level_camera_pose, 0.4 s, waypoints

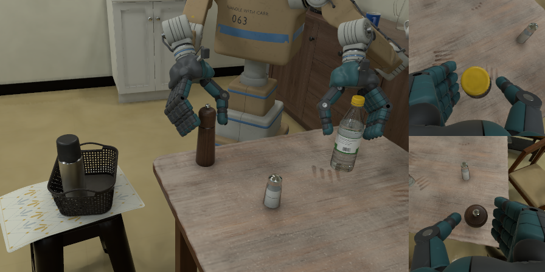R 19 476 936, 31 74 -60, -87 -3 -49, 76, tips 0 -52 180, 43 50 184, 14 50 184, -14 50 184, -43 50 184. L 414 484 931, -5 82 -58, -99 1 11, 91, tips 0 60 181, 43 -57 184, 14 -57 184, -14 -57 184, -43 -57 184. Camera 1369, 2 49 87, 100 -4 0
R505619484531574440413497451076t500500500i500500500m500500500r500500500l500500500 L604621483495582442401501511091t500500500i500500500m500500500r500500500l500500500

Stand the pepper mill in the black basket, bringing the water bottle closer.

R505619484531574440413497451043t500517500i500481500m500481500r500481500l500481500 L604622483495582442401501511059t500483500i500519500m500519500r500519500l500519500
